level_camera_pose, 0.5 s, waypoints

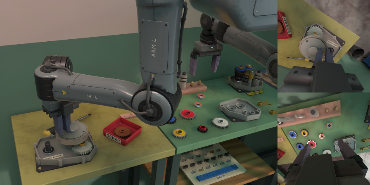R 293 526 1129, 0 100 0, 91 0 41, 94. L -204 582 767, 0 100 0, -74 0 -68, 14. Base. Camera 682, 3 50 87, 100 -5 0
R573632532500600500591500541094 L449645442500600500426500432014 B500500500

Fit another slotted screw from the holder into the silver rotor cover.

R573631532 L465645460500600500504500400014
